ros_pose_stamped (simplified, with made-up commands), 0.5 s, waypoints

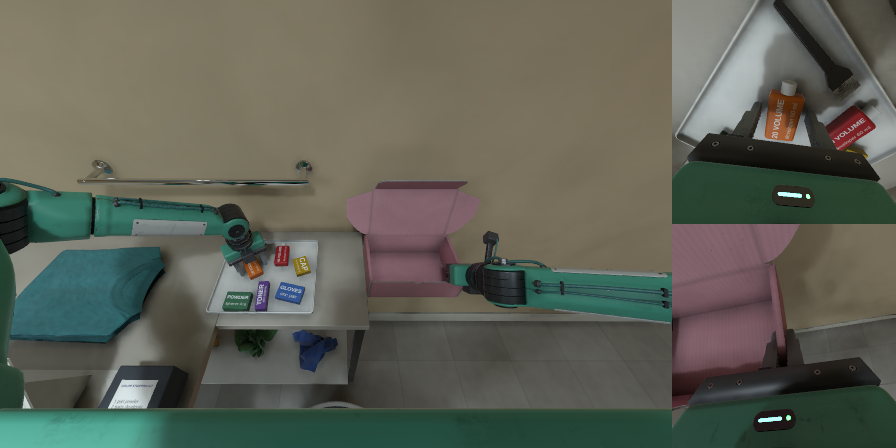R 516 -332 85, 66 0 -75, 0 -100 -1, 9. L 567 262 17, 1 -1 -100, 54 -84 1, 64. Base. Head 0 47. Camera 135 -1 679, 68 0 -73, 0 -100 0
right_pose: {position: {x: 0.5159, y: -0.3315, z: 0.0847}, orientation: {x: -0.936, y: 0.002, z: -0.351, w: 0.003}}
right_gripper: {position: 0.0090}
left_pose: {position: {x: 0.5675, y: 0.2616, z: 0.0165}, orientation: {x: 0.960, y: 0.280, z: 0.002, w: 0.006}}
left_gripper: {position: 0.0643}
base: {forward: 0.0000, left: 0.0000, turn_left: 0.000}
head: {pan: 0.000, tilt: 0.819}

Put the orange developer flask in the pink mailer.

right_pose: {position: {x: 0.5157, y: -0.3315, z: 0.0852}, orientation: {x: -0.936, y: 0.003, z: -0.352, w: 0.005}}
right_gripper: {position: 0.0000}
left_pose: {position: {x: 0.5673, y: 0.2632, z: 0.0202}, orientation: {x: 0.960, y: 0.280, z: 0.003, w: 0.007}}
base: {forward: 0.0001, left: 0.0000, turn_left: 0.000}
